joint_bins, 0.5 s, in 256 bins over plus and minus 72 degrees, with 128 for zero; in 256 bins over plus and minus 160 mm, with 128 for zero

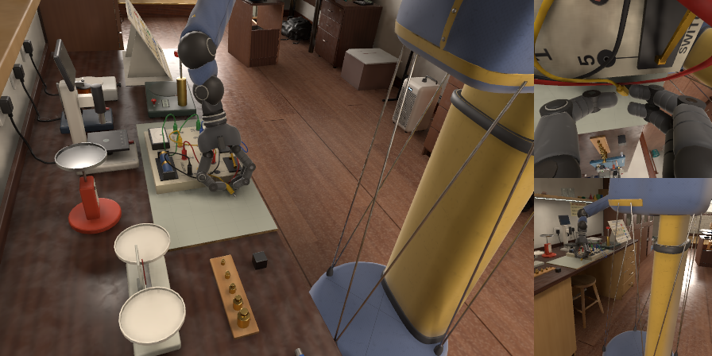R joints 67 37 -105 101 -53 -5 -33, 584 -74 791, -18 33 -93, -98 -6 17, 15, tips 0 -20 158, 15 18 160, -15 18 160. Torso joints 892. Base. Camera 733 730 1431, -24 -77 -59, -97 23 9

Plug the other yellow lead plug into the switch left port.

130 122 127 120 119 138 131 25 128 128 128 128 128 128 128 128 128 128 128 128 128
